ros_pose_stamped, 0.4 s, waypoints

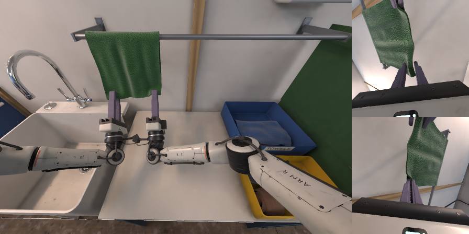R 585 91 1068, 83 6 55, -55 2 83, 3. L 583 269 1058, 86 12 50, 51 -1 -86, 26. Base. Head 0 45. Camera 151 0 1359, 71 0 -71, 0 -100 0
right_pose: {position: {x: 0.5854, y: 0.0913, z: 1.0684}, orientation: {x: 0.314, y: 0.355, z: 0.627, w: 0.618}}
right_gripper: {position: 0.0032}
left_pose: {position: {x: 0.5827, y: 0.2687, z: 1.0579}, orientation: {x: -0.389, y: 0.311, z: -0.596, w: 0.630}}
left_gripper: {position: 0.0262}
base: {forward: 0.0000, left: 0.0000, turn_left: 0.000}
head: {pan: 0.000, tilt: 0.787}

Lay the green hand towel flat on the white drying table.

right_pose: {position: {x: 0.5854, y: 0.0913, z: 1.0684}, orientation: {x: 0.313, y: 0.355, z: 0.627, w: 0.618}}
right_gripper: {position: 0.0036}
left_pose: {position: {x: 0.5828, y: 0.2681, z: 1.0476}, orientation: {x: -0.389, y: 0.311, z: -0.596, w: 0.630}}
left_gripper: {position: 0.0402}
head: {pan: 0.002, tilt: 0.787}
